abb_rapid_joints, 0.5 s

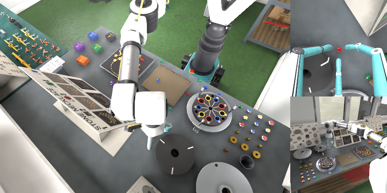R joints 104 7 -92 36 -88 89 13, 773 -20 32, 0 0 -100, -97 -26 0, 39, tips 0 -26 200, 23 13 199, -22 13 199. Torso joints 187. Base. Camera 898 60 668, -37 -29 -88, -51 86 -7
MoveAbsJ [103.6,7.2,-92.0,35.7,-88.0,89.4,13.3], vmax, fine, tool0;
g_MoveTo 39.2;
Set_thumb [0.0,-26.2,199.6];
Set_index [22.5,13.2,199.1];
Set_middle [-22.3,13.0,199.2];
Set_torso [187.1];
Set_base [0.0,0.0,0.0];

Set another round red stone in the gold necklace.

MoveAbsJ [102.5,7.0,-92.5,35.5,-88.5,88.5,13.3], vmax, fine, tool0;
g_MoveTo 29.1;
Set_thumb [0.0,-19.9,199.6];
Set_index [18.5,11.2,199.1];
Set_middle [-18.3,11.0,199.2];
Set_base [-0.1,-0.2,0.0];
